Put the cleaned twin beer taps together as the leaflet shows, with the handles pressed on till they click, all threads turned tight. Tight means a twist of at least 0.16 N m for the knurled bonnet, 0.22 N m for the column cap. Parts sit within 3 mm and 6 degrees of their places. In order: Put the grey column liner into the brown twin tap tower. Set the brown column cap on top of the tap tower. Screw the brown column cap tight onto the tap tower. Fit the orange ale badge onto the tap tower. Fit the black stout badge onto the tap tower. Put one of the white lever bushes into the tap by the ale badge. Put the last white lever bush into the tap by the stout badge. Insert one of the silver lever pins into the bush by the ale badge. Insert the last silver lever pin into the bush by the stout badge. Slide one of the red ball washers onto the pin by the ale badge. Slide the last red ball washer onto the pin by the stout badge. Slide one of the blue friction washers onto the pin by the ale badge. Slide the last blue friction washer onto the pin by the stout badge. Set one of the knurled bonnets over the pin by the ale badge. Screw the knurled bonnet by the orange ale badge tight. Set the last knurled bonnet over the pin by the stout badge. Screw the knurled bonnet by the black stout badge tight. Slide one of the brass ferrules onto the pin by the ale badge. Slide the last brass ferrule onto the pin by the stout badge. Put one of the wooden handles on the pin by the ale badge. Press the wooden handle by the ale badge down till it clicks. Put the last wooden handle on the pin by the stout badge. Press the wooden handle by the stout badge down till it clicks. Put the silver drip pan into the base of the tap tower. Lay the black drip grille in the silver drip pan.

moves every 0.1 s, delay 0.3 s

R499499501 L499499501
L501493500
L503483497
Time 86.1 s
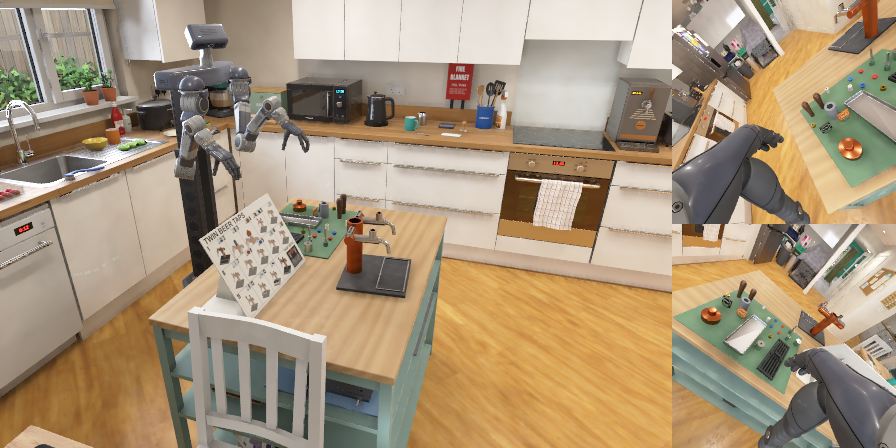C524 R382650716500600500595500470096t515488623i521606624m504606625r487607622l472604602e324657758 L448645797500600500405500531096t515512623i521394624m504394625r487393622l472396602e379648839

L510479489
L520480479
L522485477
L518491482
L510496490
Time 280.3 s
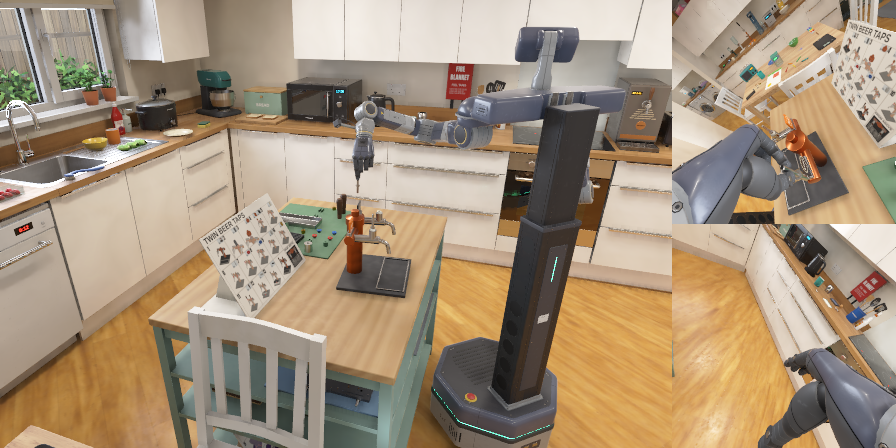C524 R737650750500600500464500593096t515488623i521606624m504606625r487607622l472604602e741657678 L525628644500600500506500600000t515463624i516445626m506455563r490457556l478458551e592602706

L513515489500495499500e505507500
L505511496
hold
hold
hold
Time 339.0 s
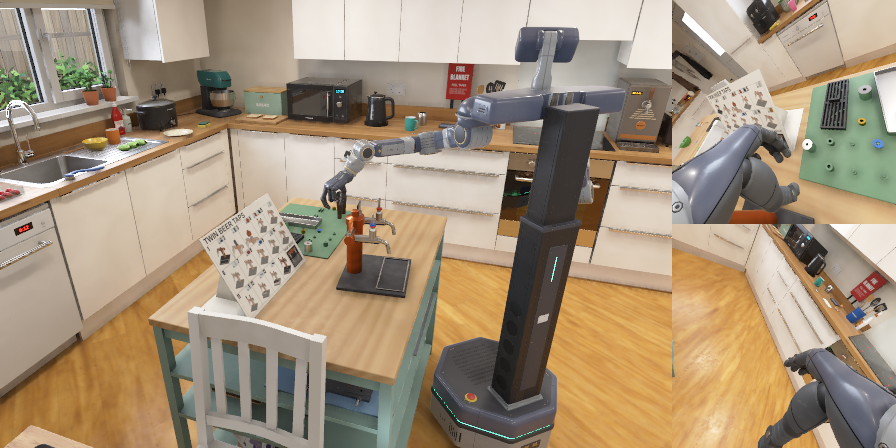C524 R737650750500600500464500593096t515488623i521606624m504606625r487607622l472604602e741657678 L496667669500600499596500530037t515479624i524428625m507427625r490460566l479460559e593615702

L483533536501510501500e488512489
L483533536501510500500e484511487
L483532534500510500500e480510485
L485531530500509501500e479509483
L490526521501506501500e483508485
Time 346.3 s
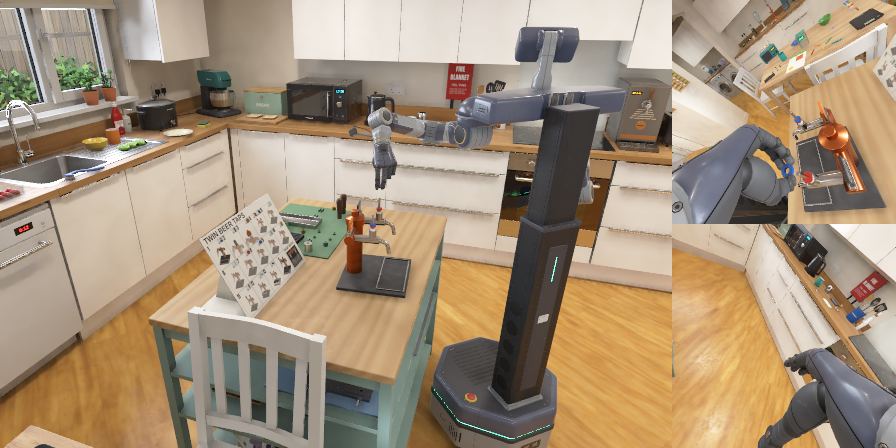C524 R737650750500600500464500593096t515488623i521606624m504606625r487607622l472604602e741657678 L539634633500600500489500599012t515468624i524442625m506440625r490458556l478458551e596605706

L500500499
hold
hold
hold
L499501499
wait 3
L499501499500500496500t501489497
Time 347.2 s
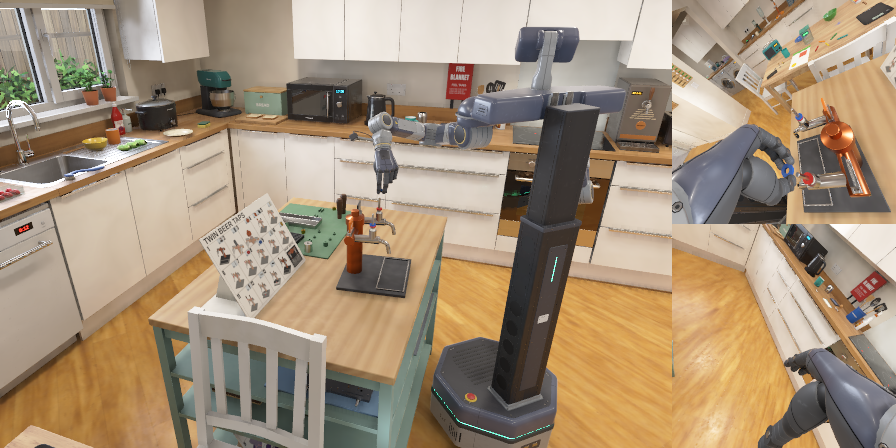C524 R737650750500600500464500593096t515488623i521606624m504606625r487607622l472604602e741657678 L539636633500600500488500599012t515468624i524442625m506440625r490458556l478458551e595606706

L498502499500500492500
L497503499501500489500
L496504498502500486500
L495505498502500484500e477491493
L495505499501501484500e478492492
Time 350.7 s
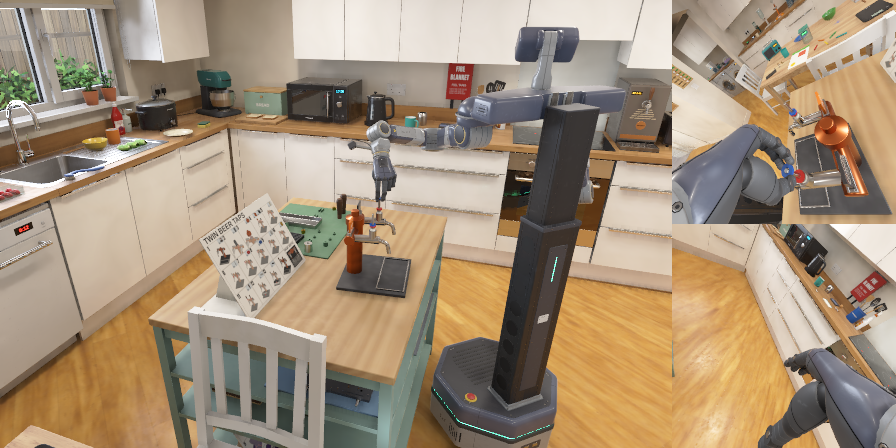C524 R737650750500600500464500593096t515488623i521606624m504606625r487607622l472604602e741657678 L538643633501600498488502599012t515468624i524442625m506440625r490458556l478458551e597610705

L500514499
L500511499
L500508499
L500505499
hold
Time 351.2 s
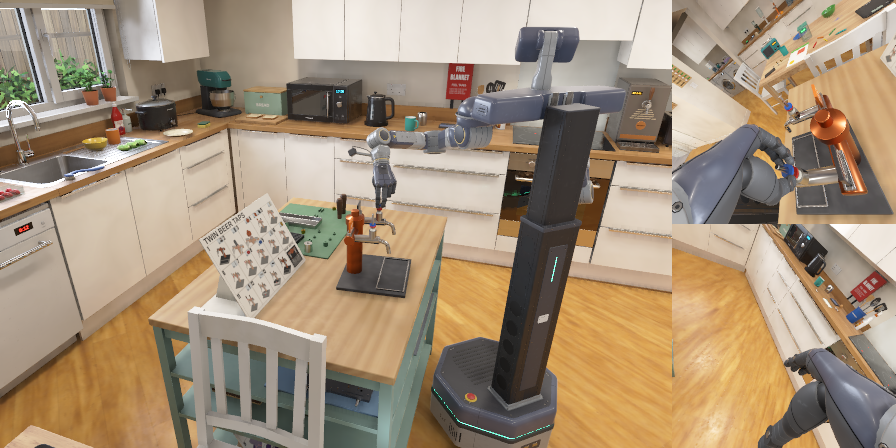C524 R737650750500600500464500593096t515488623i521606624m504606625r487607622l472604602e741657678 L538650633501600498488502599012t515468624i524442625m506440625r490458556l478458551e599613704

hold
Lt502492498i498505498m500504498
Lt501497499i499502499m500502499
Lt500501500i500499500m500499500
Lt500502500i501498500m500497500
Lt500503500i500497500m500496500
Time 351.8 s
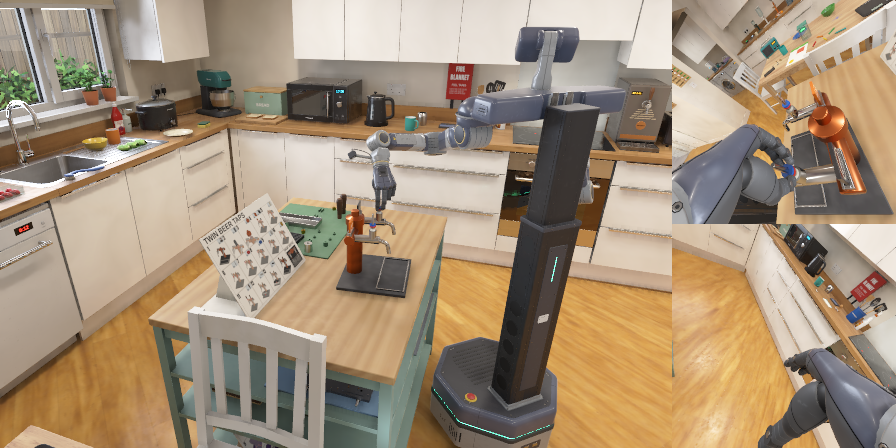C524 R737650750500600500464500593096t515488623i521606624m504606625r487607622l472604602e741657678 L538652633501600498488502599013t515469624i524442625m506440625r490458556l478458551e599614704

Lt500504500i500496500m500496500
Lt500511500i500486500m500489500r500500503l500501502
Lt500513500i500482500m500485500r500501504l501502505
Lt500511500r500502507l500501504
Lr500500504
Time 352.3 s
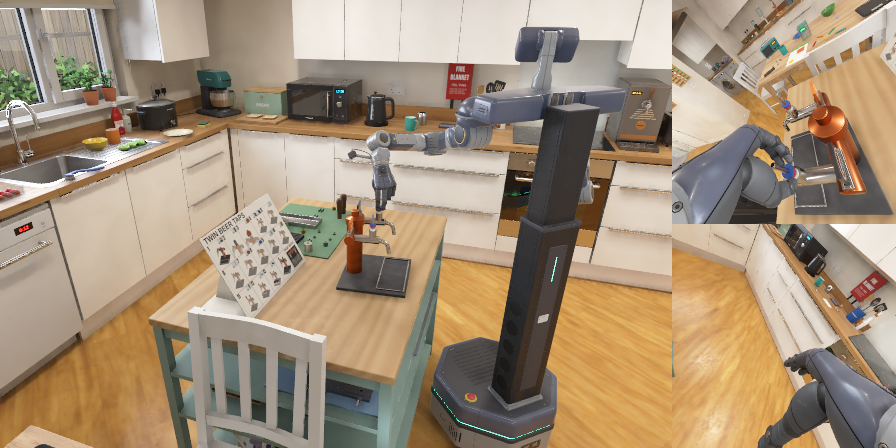C524 R737650750500600500464500593096t515488623i521606624m504606625r487607622l472604602e741657678 L538652633501600498488502599025t515474624i524436626m506434625r490458556l478459551e599614704

Lr500500503l501502503
Lr500500502l501502503
Lr500500502l501501503
Lr500500502
L500498499
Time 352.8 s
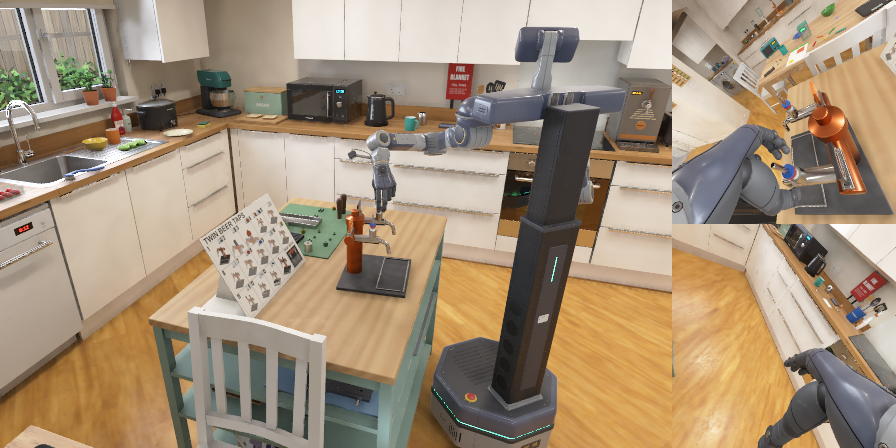C524 R737650750500600500464500593096t515488623i521606624m504606625r487607622l472604602e741657678 L538652633501600498488502599050t515485624i524421625m506421625r490459563l479462557e599614704

L498488499500501500500r500501501l500500501
L494478501500503500500
L481477507501508499500r500501501e489484503
L467482512500514499500e486484501
L460490515500517500500
L458497516501518501500
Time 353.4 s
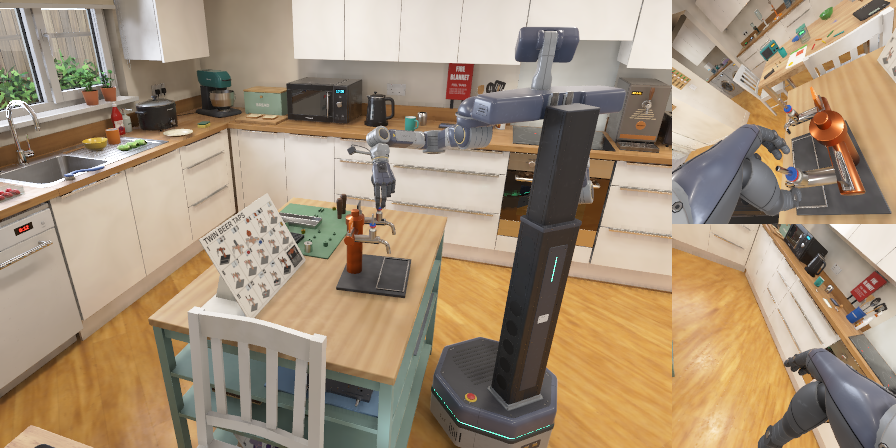C524 R737650750500600500464500593096t515488623i521606624m504606625r487607622l472604602e741657678 L536645634501600498492502600050t515485624i524421625m506421625r490460566l478461559e596609705

L458501516501518501500
L458503516501518501500e485495496
L459508516501518500500e485496495
L459514515500518500500e485501493
L460522515500518501500e486505492
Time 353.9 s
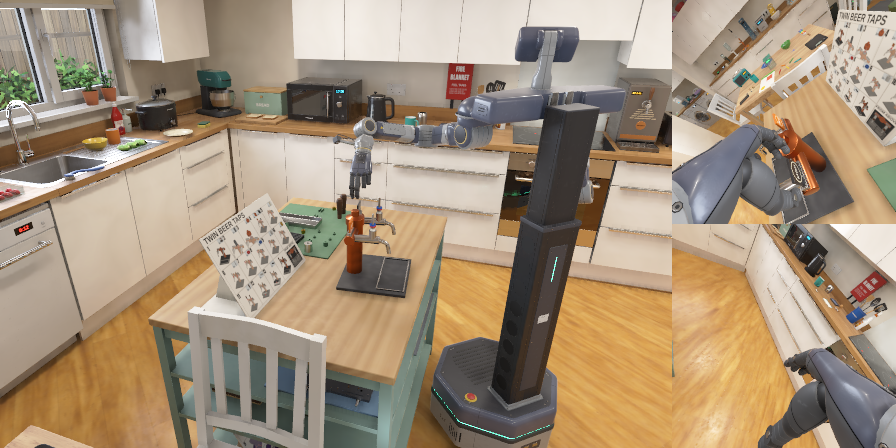C524 R737650750500600500464500593096t515488623i521606624m504606625r487607622l472604602e741657678 L513642643501600499525501597050t515485624i524421625m506421625r490460566l478461560e588606703

L462529515501517501500
L466536513501515501500
L469541511501513501500
L473544510501512501500e488516486
L477546509501511501500e489516485
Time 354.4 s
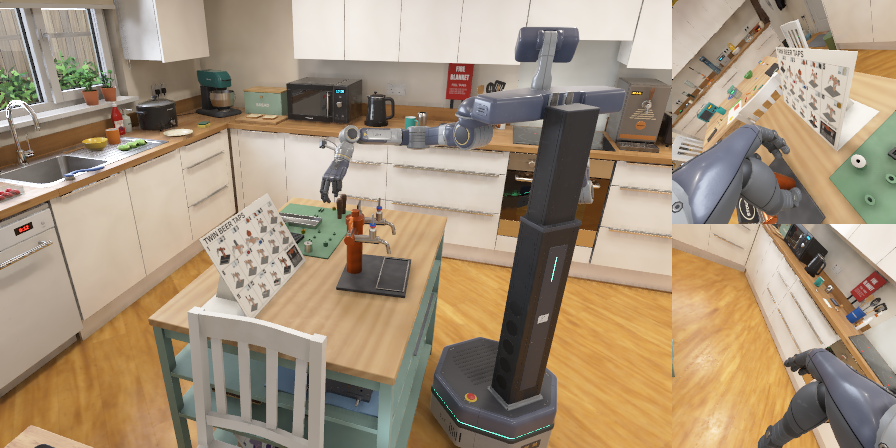C524 R737650750500600500464500593096t515488623i521606624m504606625r487607622l472604602e741657678 L489655652501600499557500582050t515485624i524421625m506421625r490460566l478461560e579609698

L478547508500510501500e488518482
L479547507500509501500
L482543506501507501500
L486539505501506501500
L493532503
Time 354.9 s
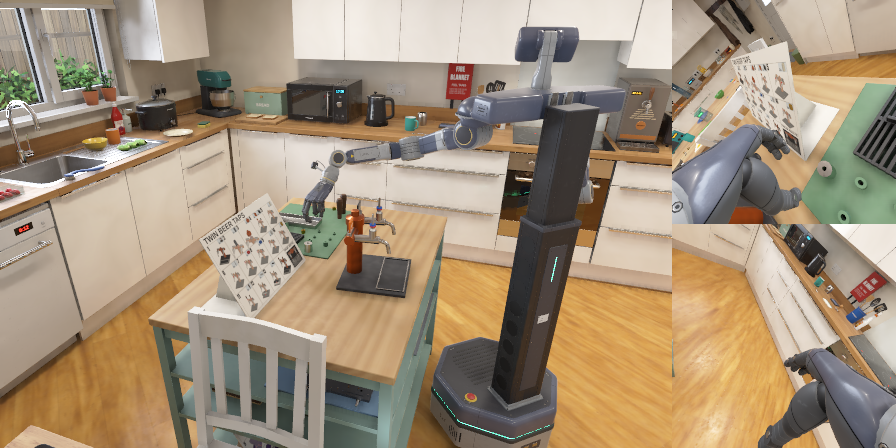C524 R737650750500600500464500593096t515488623i521606624m504606625r487607622l472604602e741657678 L476678657501600499572500569050t515485624i524421625m506421625r490460566l478461560e572618688

L499523500500501500500
L501511499
L501503499
hold
hold
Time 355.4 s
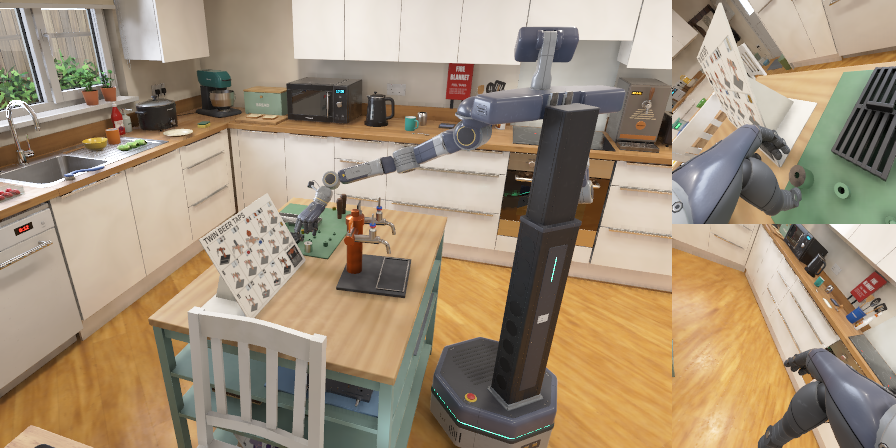C524 R737650749500600500464500593096t515488623i521606624m504606625r487607622l472604602e741657678 L471696659501600499577500564050t515485624i524421625m506421625r490460566l478461560e568624680

hold
hold
L501498499
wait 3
L501507500
L501516500501501501500
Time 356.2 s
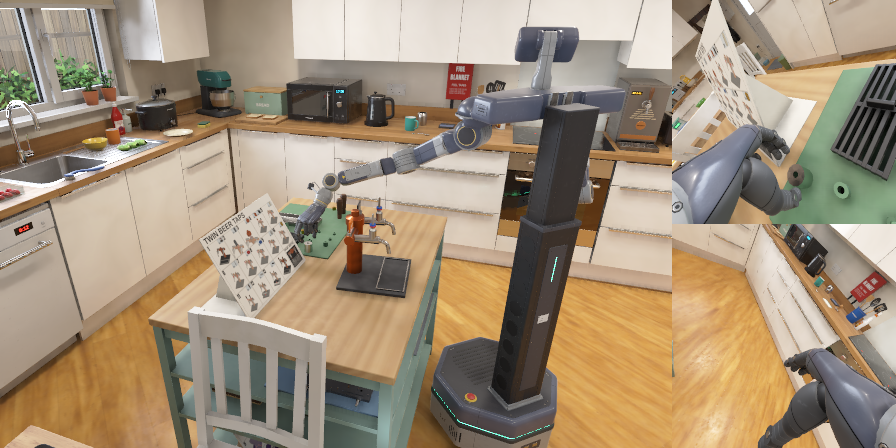C524 R737650750500600500464500593096t515488623i521606624m504606625r487607622l472604602e741657678 L471696659500600500577500564050t515485624i524421625m506421625r490460566l478461560e568624680

L501519499
L501516499
L501509499500500500500
hold
hold
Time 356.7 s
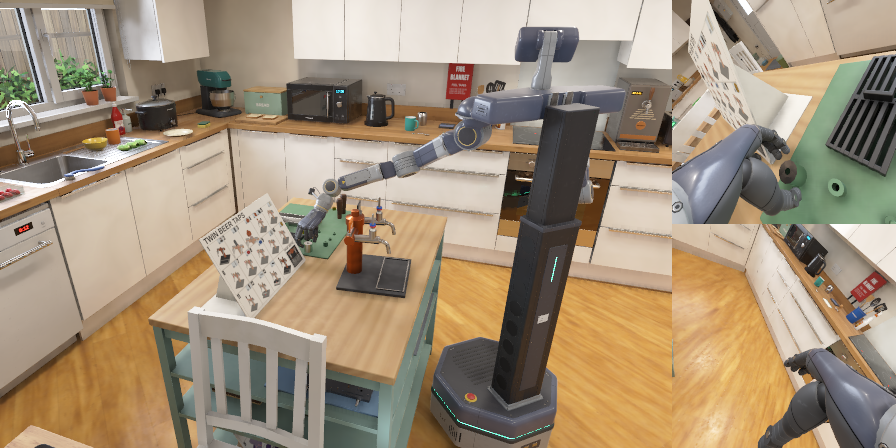C524 R737650750500600500464500593096t515488623i521606624m504606625r487607622l472604602e741657678 L471703659500600500577500563050t515485624i524421625m506421625r490460566l478461560e567627676

hold
Lt500495500i500505500m500505500
hold
Lt500495500i500505500
Lt500496500i500505500m500504500
Lt500496500i500505500m500504500
Lt500496500i500505500m500504500
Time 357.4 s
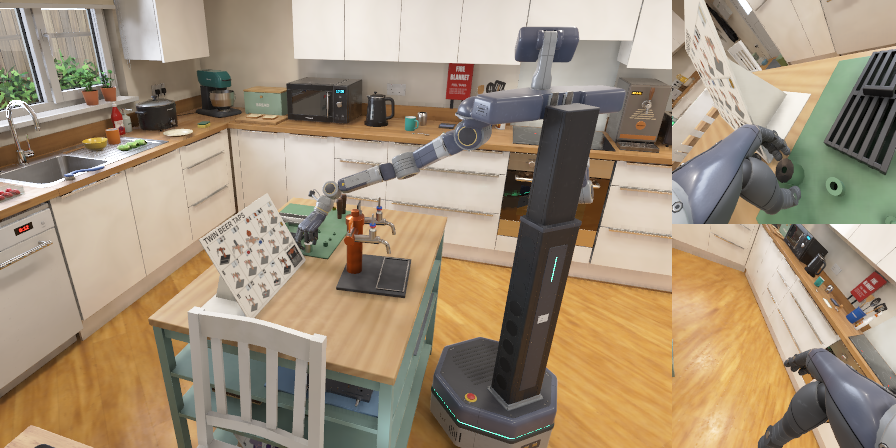C524 R737650750500600500464500593096t515488623i521606624m504606625r487607622l472604602e741657678 L471704659500600500577500563042t515482625i524425625m506425625r490460566l478461560e567628676

Lt500496500i500505500m500504500
Lt500495500i500505500m500504500
Lt500495500i500506500m500504500
Lt500499500i499501500m501500500
Lt500491498i499504499m500503499r500500499l501499499
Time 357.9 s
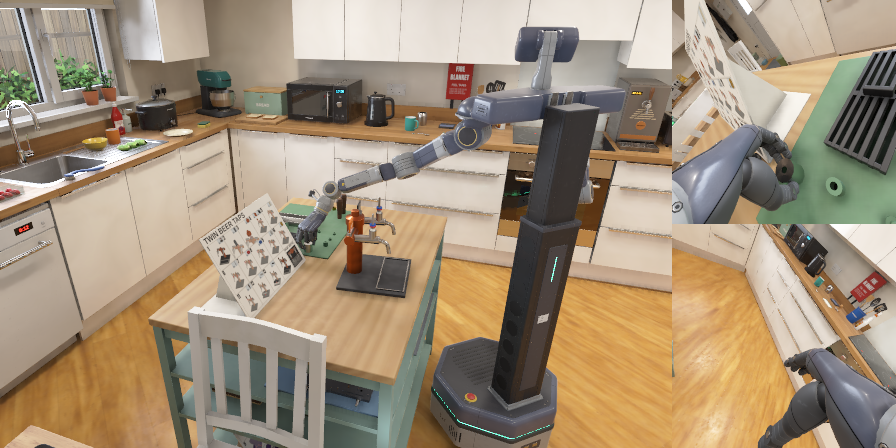C524 R737650750500600500464500593096t515488623i521606624m504606625r487607622l472604602e741657678 L471704659500600500577500563030t515477625i524432626m506431625r490460566l478461560e567628676

Lt501482495i498507497m500507497r500500497l501500497
Lt502477493i499511496m499510496
Lr500500497l501500497
Li499512497m499511497r500500497l501499497
hold
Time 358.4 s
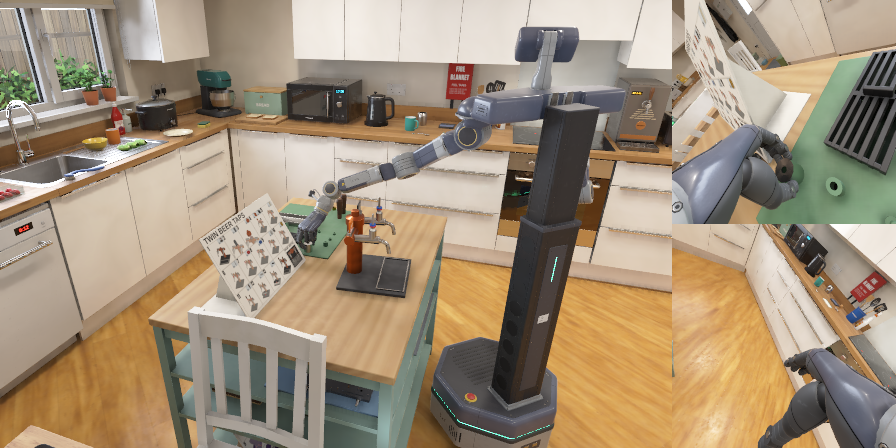C524 R737650750500600500464500593096t515488623i521606624m504606625r487607622l472604602e741657678 L471704659500600500577500563027t515474624i524434625m506432625r490460564l479461558e567628676

L501492499r500500497l500500498e500494506
L501479499r500499497l500500498
L504465496500497500500
L510455490500492500500
L516452484500488500500r500499498l500499498e510484522
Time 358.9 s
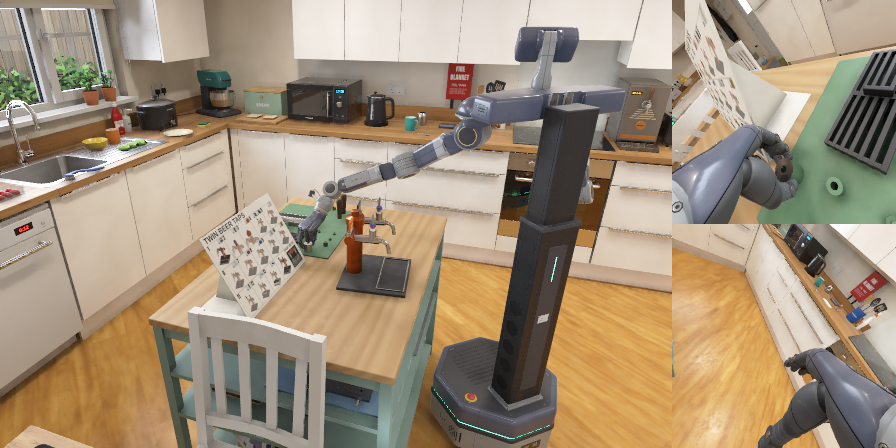C524 R737650749500600500464500593096t515488623i521606624m504606625r487607622l472604602e741657678 L471702659500600500577500563026t515474624i525434625m505433625r490460560l479461554e568625678

L521454479500484500500e509483520
L523457475500482499500e507483516
L523458474500481499500r500499499l500499499
L523458474500481500500
L523458475499481500500
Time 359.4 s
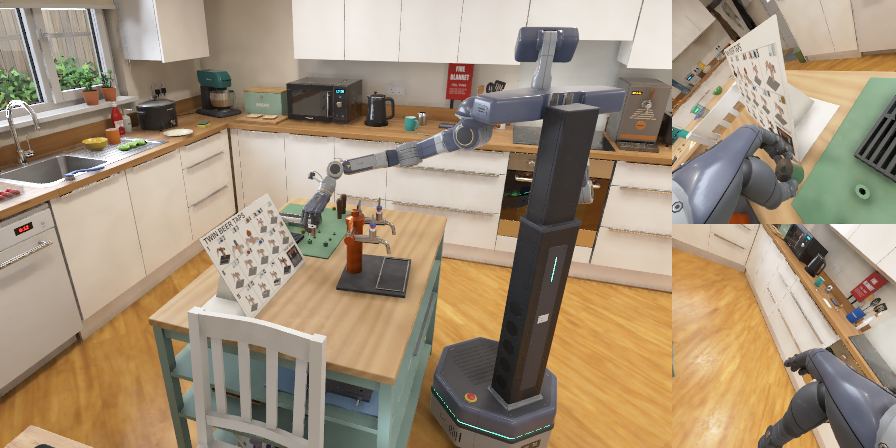C524 R737650750500600500464500593096t515488623i521606624m504606625r487607622l472604602e741657678 L479678652499600500562500578026t515474624i525434625m505433625r490459557l478459551e573617690

L523458474499481499500r499499499e497483505
L523458474500481499500e494479504
L522458474500481500500e493481502
L522459474500481500500e491483499
L523461474499481500500e491483498
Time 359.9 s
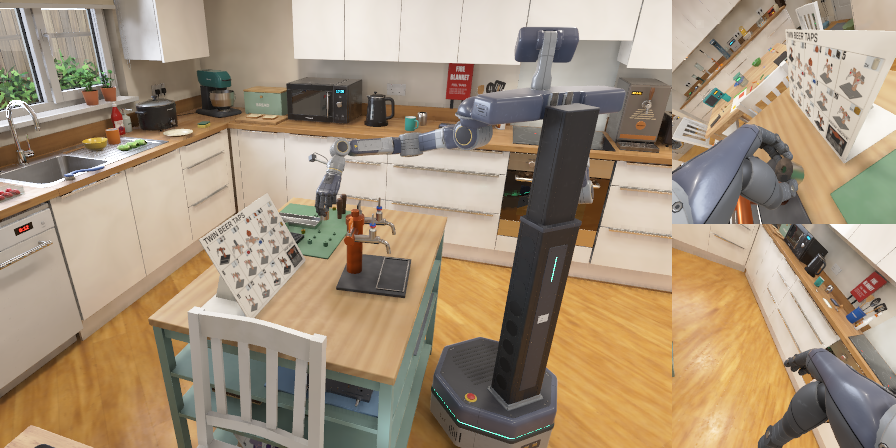C524 R737650750500600500464500593096t515488623i521606624m504606625r487607622l472604602e741657678 L491655638500600500531500595026t515474624i525434625m505433625r490458556l478459551e573608694

L523463474499481500500
L523467475500481499500
L523471475500481499500
L523476474500482500500
L522480474500482500500e488488491
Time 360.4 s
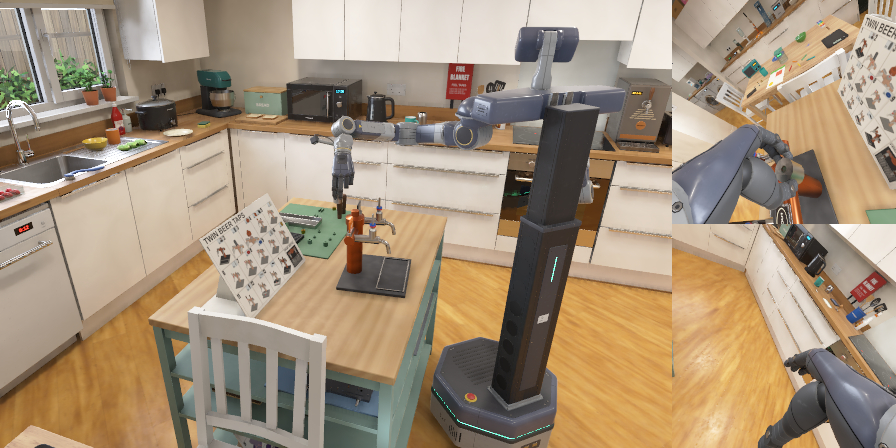C524 R737650750500600500464500593096t515488623i521606624m504606625r487607622l472604602e741657678 L504634624499600500495500600026t515474624i525434625m505433625r490457556l478459551e567599692

L522484475500481500500
L523489475500481500500
L523494475500482500500
L523497475500482500500
L523500475500482499500e487498484
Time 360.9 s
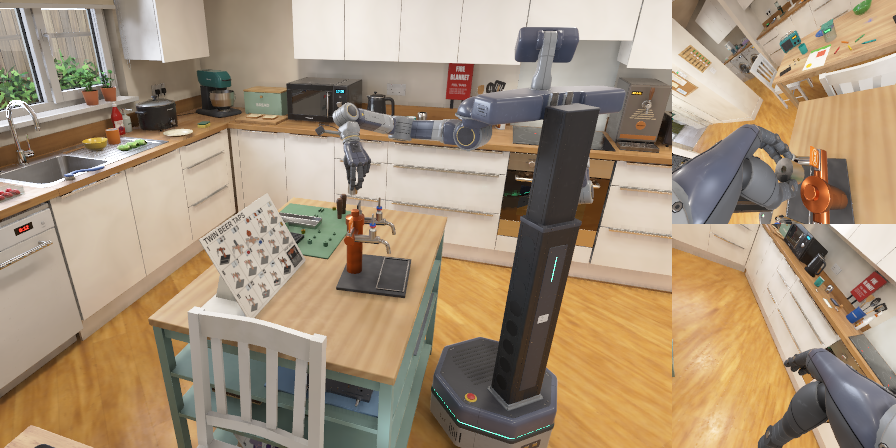C524 R737650750500600500464500593096t515488623i521606624m504606625r487607622l472604602e741657678 L516623611499600500459500591026t515474624i525434625m505433625r490457556l478459551e561594686

L522502476500482499500e489498486
L517506481500486500500
L511513488500492500500
L506513494500496500500
hold
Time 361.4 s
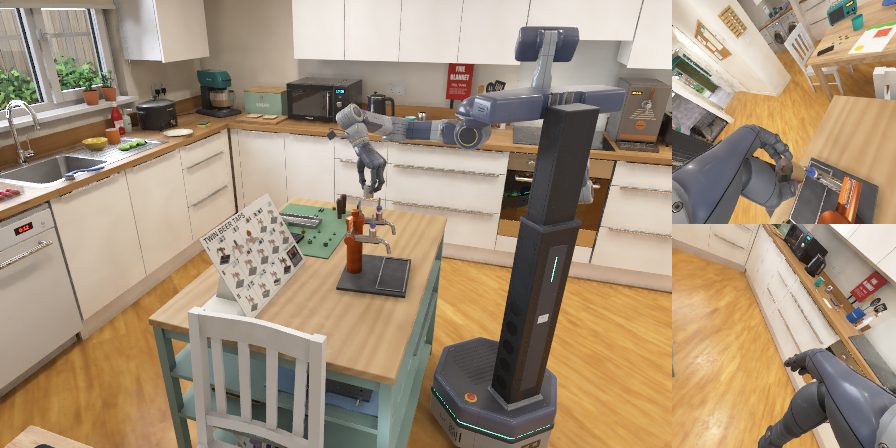C524 R737650749500600500464500593096t515488623i521606624m504606625r487607622l472604602e741657678 L528623598500600500431500572026t515474624i525434625m505433625r490457556l478459551e554594678

hold
hold
L500504499501500499500t503479494i497512497m501511496
L499510499502500497500
L499513499
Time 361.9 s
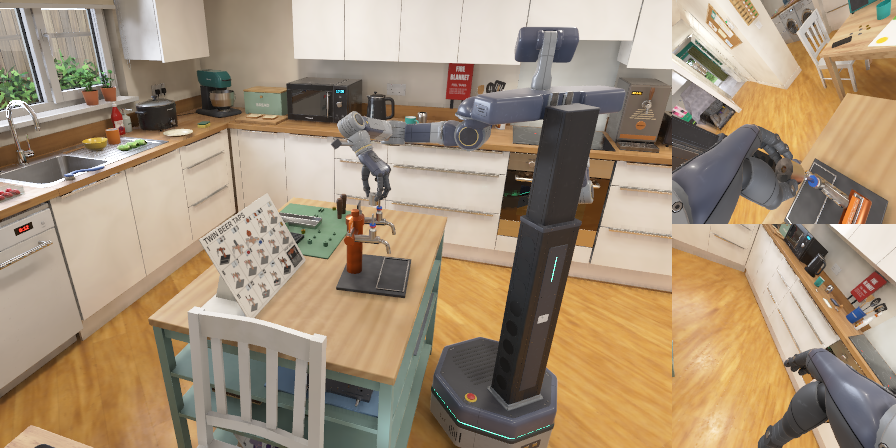C524 R737650750500600500464500593096t515488623i521606624m504606625r487607622l472604602e741657678 L530627596500600500427500568026t515474624i525434625m505433625r490457556l478459551e554596677

L500514499
L501514499
L501513499e502504502
L501513499
L501513500
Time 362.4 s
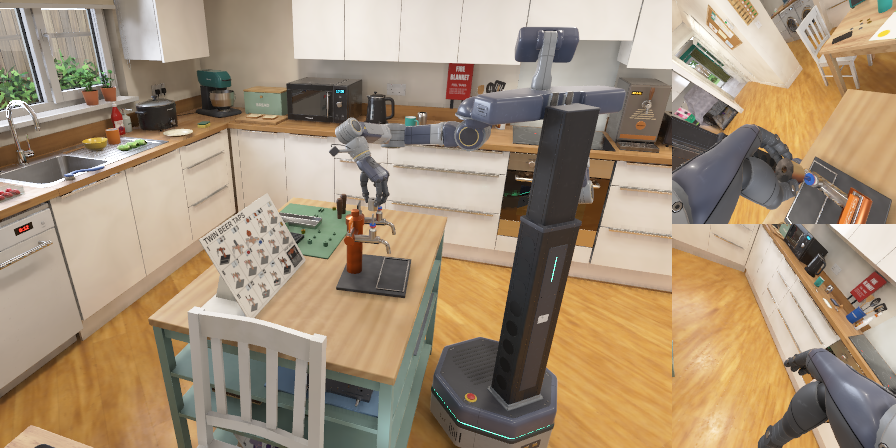C524 R737650749500600500464500593096t515488623i521606624m504606625r487607622l472604602e741657678 L530634596503600501427501568026t516474624i524434626m507433625r490457556l478459551e554600676

L501513500
L501513499
L501511499
L501507499
L501503499
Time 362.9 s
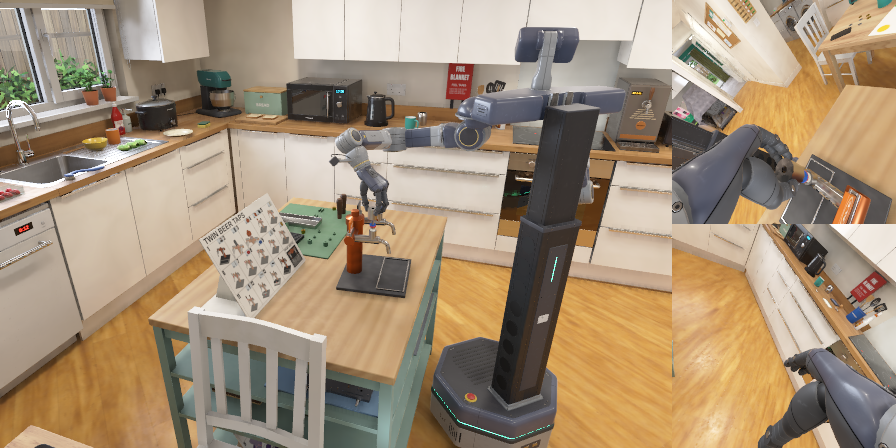C524 R737650750500600500464500593096t515488623i521606624m504606625r487607622l472604602e742657678 L530641596503600501427501568026t516474624i524434626m507433625r490457556l478459551e555604676

hold
hold
L501505499
L501511499
L502513499e502504501
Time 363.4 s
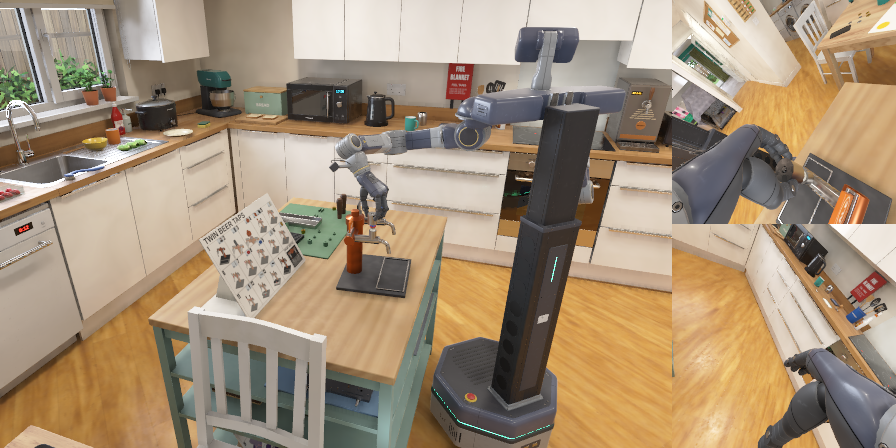C524 R737650750500600500464500593096t515488623i521606624m504606625r487607622l472604602e742657678 L530645596503600501427501568026t516474624i524434626m507433625r490457556l478459551e555605676

L502511500
L501508500
L501506499
hold
hold
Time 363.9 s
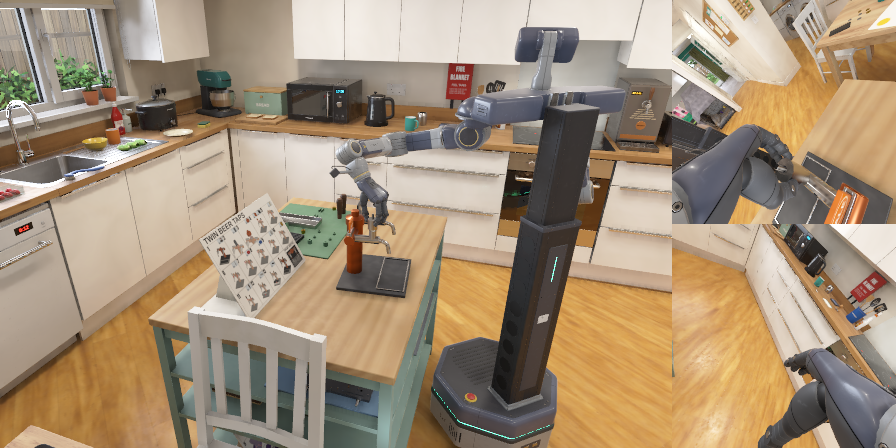C524 R737650750500600500464500593096t515488623i521606624m504606625r487607622l472604602e742657678 L530650596503600501427501568026t516474624i524434626m507433625r490457556l478459551e556608677

hold
hold
L500501500500522500500
L500501500500543500500e528511529
L500501501500551500500
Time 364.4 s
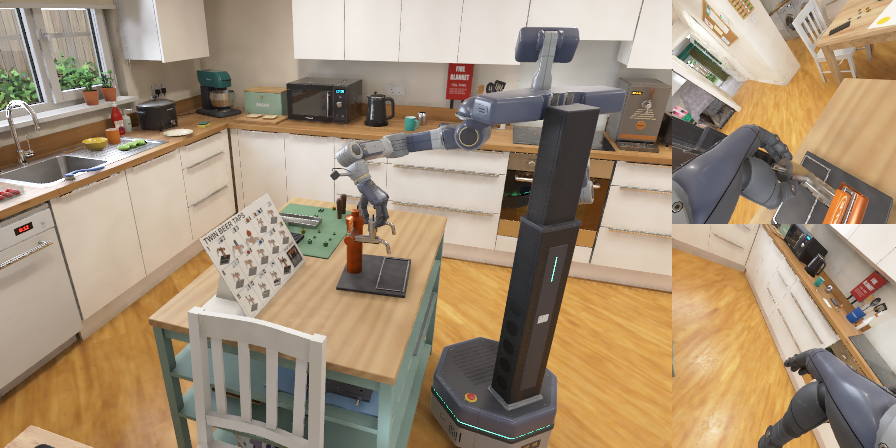C524 R737650750500600500464500593096t515488623i521606624m504606625r487607622l472604602e742657678 L530651596502600501427501568026t516474624i524434626m507433625r490457556l478459551e556608677

L500501501500551500500t500479493m499511495e527504525
L500501500500548500500
L501501500500545500500e514504510
L501501500500544500500
L501501500500544500500e499509495
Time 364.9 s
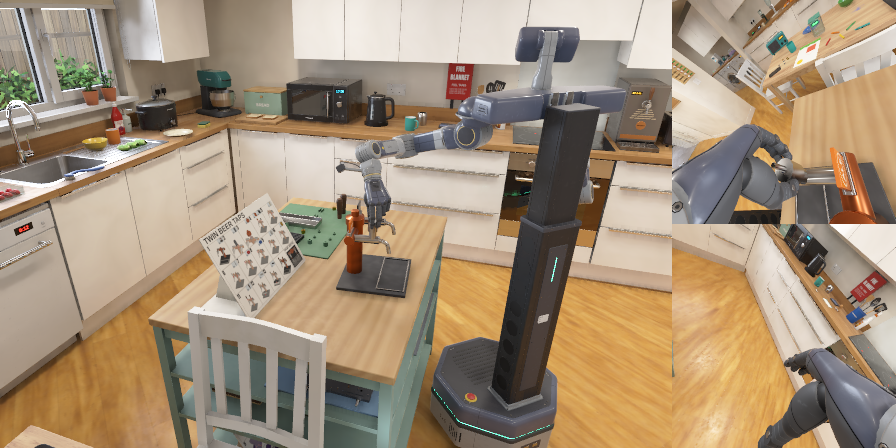C524 R737650750500600500464500593096t515488623i521606624m504606625r487607622l472604602e741657678 L530651596503600499498501600026t516474624i524434626m506433625r490457556l478459551e569611690

L502501500500544500500
L502501500500545500500
L501500499500547500500
L501500499500549501500
L502500499501548501500e472510453
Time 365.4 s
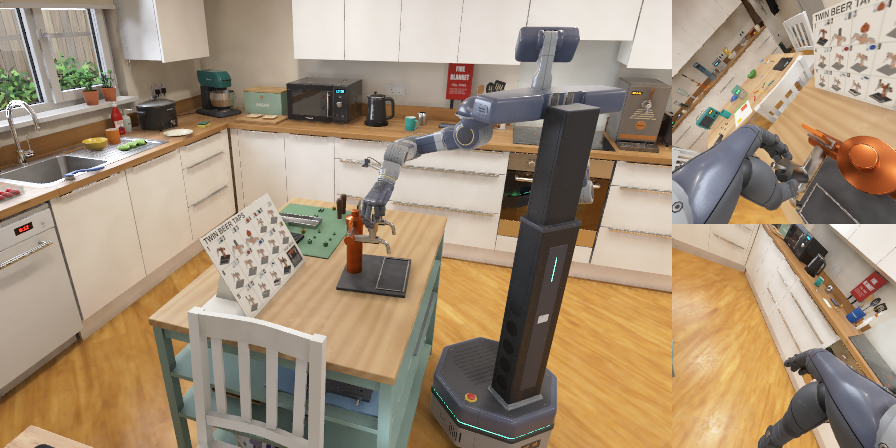C524 R737650750500600500464500593096t515488623i521606624m504606625r487607622l472604602e741657678 L530651596502600498572501569026t516474624i524434626m506433625r490457556l478459551e567617684

L502500499501531501500
hold
L501500499500502500500
hold
Lt500484496i499509497m500508497
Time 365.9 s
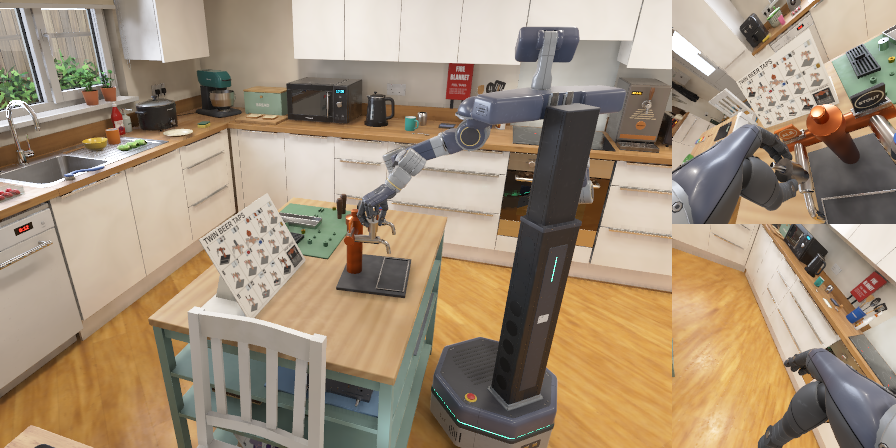C524 R737650749500600500464500593096t515488623i521606624m504606625r487607622l472604602e741657678 L531652596499600498600501504026t516474624i524434626m506433625r490457556l478459551e557621667

Lt500495499i500503499m500503499
Lt500501500i500499500m500499500
Lt500502500i500498500m500498500
Lt500503500i499497500m500497500
Lt500504500i499496500m500496500
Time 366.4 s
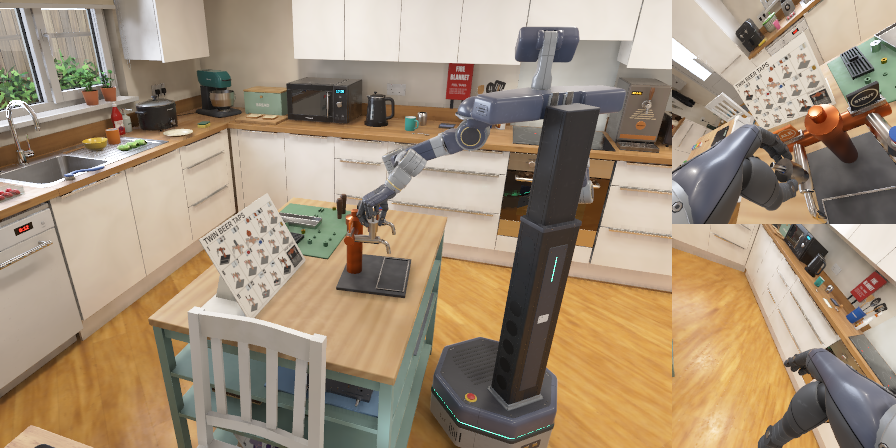C524 R737650750500600500464500593096t515488623i521606624m504606625r487607622l472604602e741657678 L531652596499600497600501504028t516475624i524433626m506432625r490457556l478459551e557621667

Lt500506500i500491500m500494500r500500503l500501504
Lt499504500i500494500m500496500r500501504l500501503
Lt499502500r500502507l501502506
Lr500501504l501500503
Lr500499503l500500503
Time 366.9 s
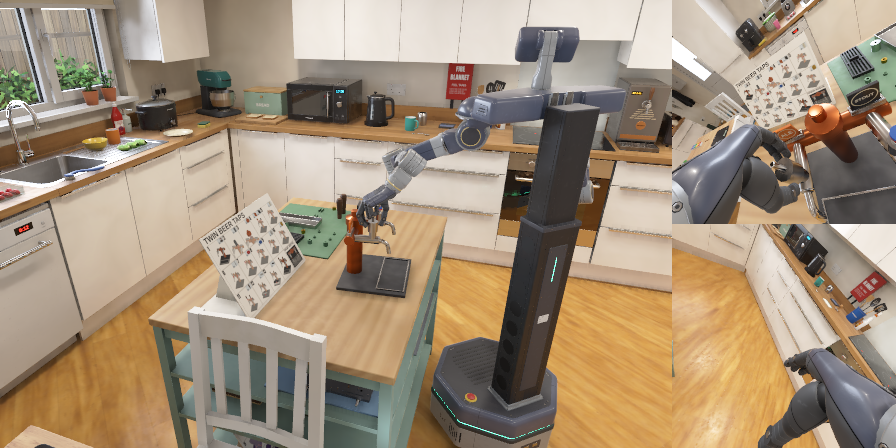C524 R737650750500600500464500593096t515488623i521606624m504606625r487607622l472604602e741657678 L531652596499600497600501504042t515482624i523424626m506425625r490458559l478460554e557621667

L500499499502500499500i500501499r500500502l500500502
L499498498503496499500r500500502
L499499497502478500500
L500500499501459500500r500500501l501500501e520491541
L502500500500452500500r500501501l501500501
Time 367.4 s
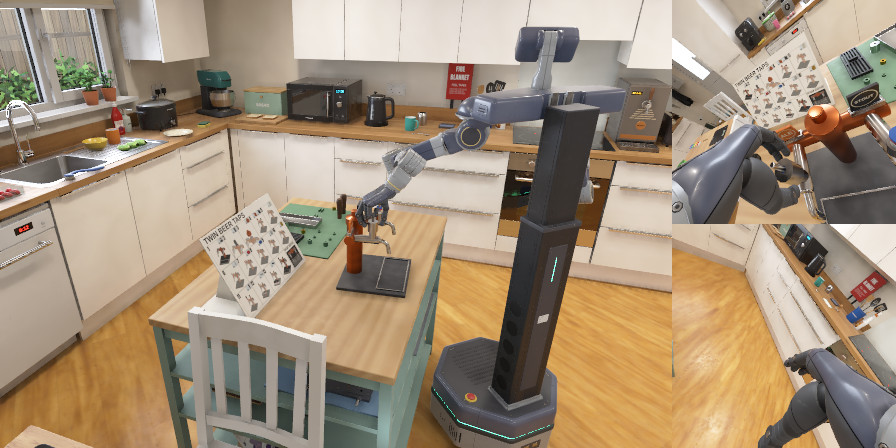C524 R737650750500600500464500593096t515488623i521606624m504606625r487607622l472604602e741657678 L530651596500600500600500506041t515482624i523425625m506425625r490459564l478460558e556621666

L502499500500451499500e526483543
L501499499499454500500r500501501l500500501e521474536
L501500498499457500500
L501500498500458499500e506470518
L500499499499459499500e500472510
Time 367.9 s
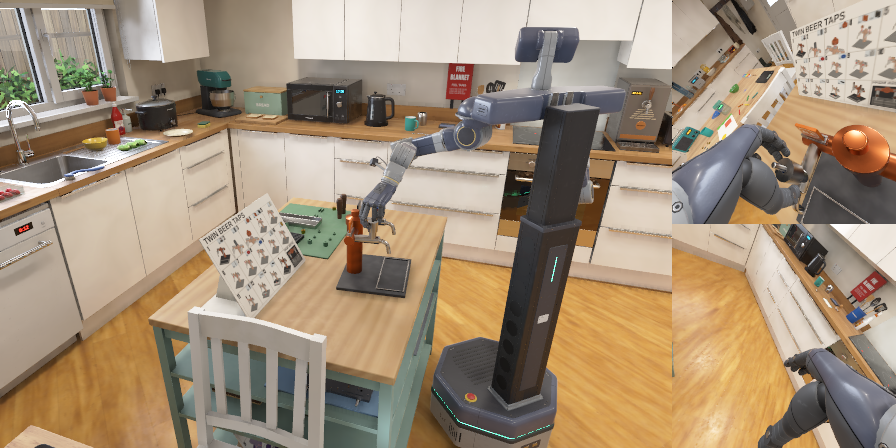C524 R737650750500600500464500593096t515488623i521606624m504606625r487607622l472604602e741657678 L531652596500600501556499583041t515482624i523425625m506425625r490460566l479461559e567612687

L499499499499460500500
L500500499499456500500
L501500499500451499500e482505481
L501499499500449500500
L500499498500448500500e471494469
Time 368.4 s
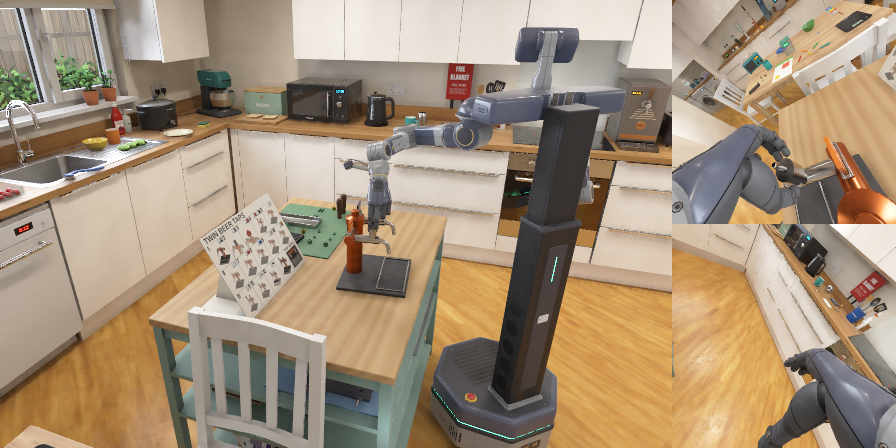C524 R737650750500600500464500593096t515488623i521606624m504606625r487607622l472604602e742657678 L531652596500600500487500599041t515482624i523425625m506425625r490460566l478461560e567605690

L501500498500448500500
L501500499500449500500e470486460
L501500499501449500500e472478458
L501499500501451501500e475465459
L501499500501469501500e485471473
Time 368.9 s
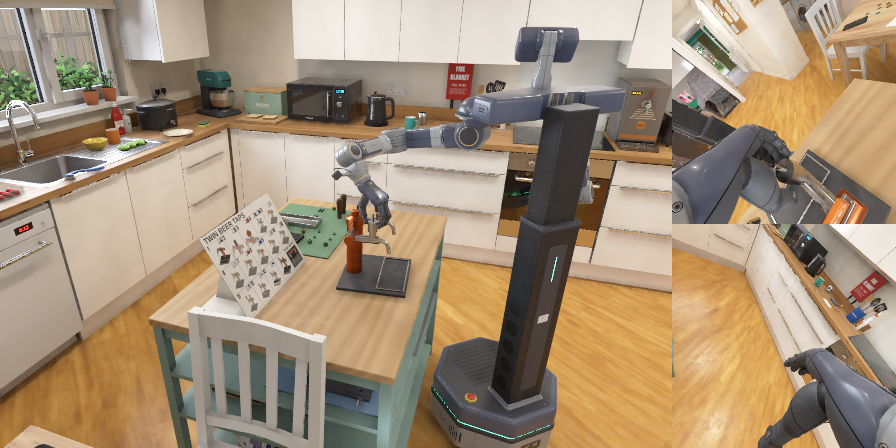C524 R737650749500600500464500593096t515488623i521606624m504606625r487607622l472604602e741657678 L531652596500600499410501544041t515482624i523425625m506425625r490460566l478461560e552601672

L501499499501489500500
L501500500
hold
hold
L501499499500500501500
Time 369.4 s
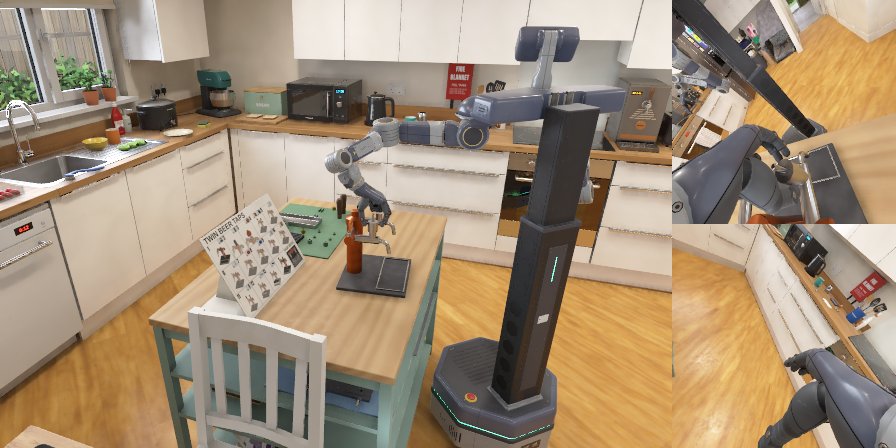C524 R737650749500600500464500593096t515488623i521606624m504606625r487607622l472604602e741656678 L531651596501600500400501498041t515482624i523425625m506425625r490460566l478461560e545592660

Lt500495500i500503500m500504500
hold
Lm500504500
Lt500496500i500503500m500504500
Lt500496500m500504500
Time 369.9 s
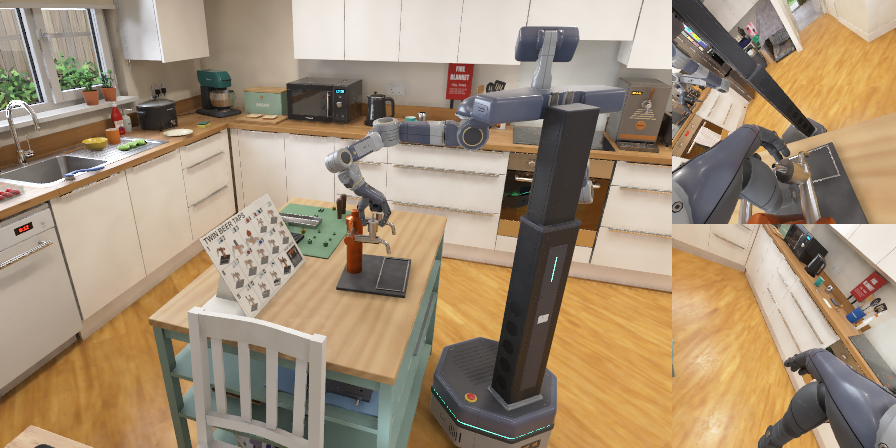C524 R737650749500600500464500593096t515488623i521606624m504606625r487607622l472604602e741656678 L531651596500600500400500498036t515478624i523428625m506428625r490460566l478461560e545591660

Lt500499500i500503500m500504500
Lt500502500i500503501m500499500
hold
Lt500501500i500504500
Li500506500
Lt500497500i500502500m500501500
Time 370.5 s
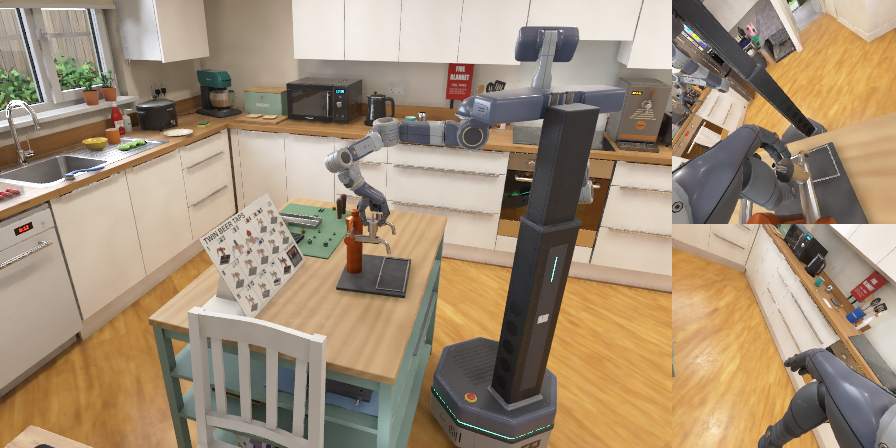C524 R737650749500600500464500593096t515488623i521606624m504606625r487607622l472604602e741656678 L531651596500600500400500498032t515478624i523432626m506431625r490460566l478461560e545591660

Lt501490498i500505499m500504499r500500498l501500498
Lt501489498r500500497
Li499505498l501500497
L501500499500509500500t500489498i499507498m500505499r500500497
L501500499500528500500t500488497i499509497m500506498r500500497l501500498e511504526
L501500499500542500500t501485496i499510497m500507498l501500498
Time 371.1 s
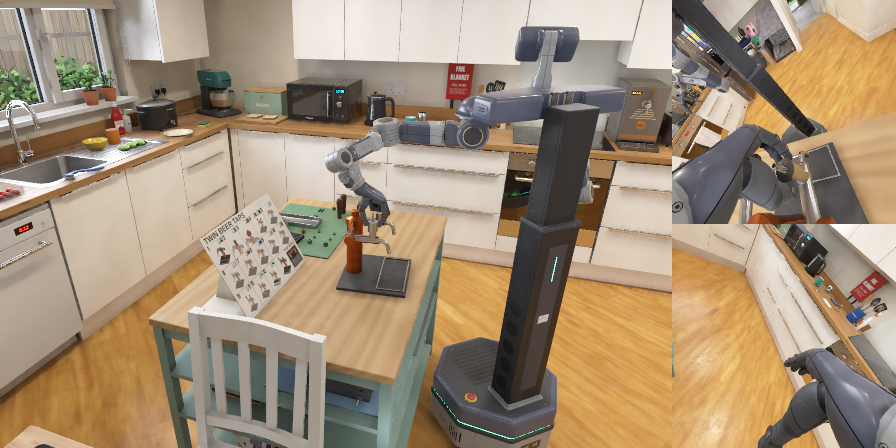C524 R737650750500600500464500593096t515488623i521606624m504606625r487607622l472604602e741656678 L531651596500600500400500498028t515475624i524434626m506432625r490460563l479461557e545591660

L501500500500547500500t502483496m500507498r500500497l500500498e522507540
L501500499500547500500t502481495i498511497m500508497l500500498e526503541
L501500499500547500500t501479494i498512497m500509497r500499497l500500498
L501500499500548500500l500499498e526498532
L501500499500548501500r500499498l500499498
